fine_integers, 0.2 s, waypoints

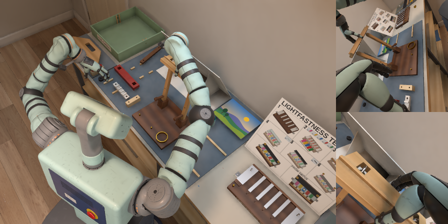R 613 -2 309, -19 10 -98, 93 -31 -21, 54, tips 11 4 106, 20 70 105, 4 71 105. L 409 322 264, 5 3 -100, -42 91 1, 81, tips 12 9 104, 18 -88 105, 4 -88 105. Base. Camera -150 -394 1192, 50 30 -81, 53 -85 1
61312,-164,30929,-23927,-17175,1512,5357,1095,434,10572,1980,6981,10531,418,7122,10521,40900,32207,26440,-6579,30190,344,8060,1237,917,10357,1785,-8759,10464,358,-8760,10541,0,0,0

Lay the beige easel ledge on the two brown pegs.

60623,-5,27929,-24264,-17154,1864,0,1718,4579,9718,1761,4108,9815,353,5707,10179,40916,32204,26417,-6364,30240,430,8060,1321,835,10429,1797,-8766,10451,360,-8805,10534,12,-46,5
